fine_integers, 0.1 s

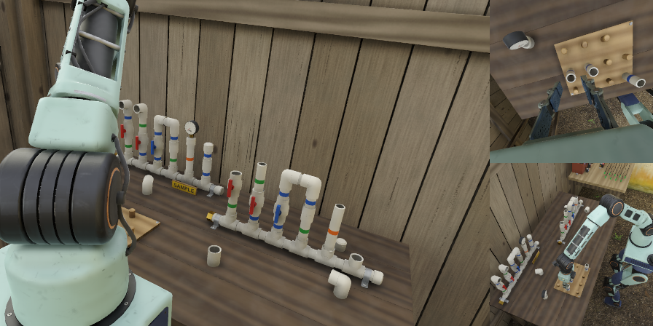R 377 435 133, -2 -2 -100, 1 -100 2, 47. Base. Camera -177 -302 564, 85 36 -37, 43 -89 12
37668,43534,13296,31207,150,-275,4706,0,0,0

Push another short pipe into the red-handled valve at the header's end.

37631,43627,11896,31281,139,-239,4706,-1,4,0
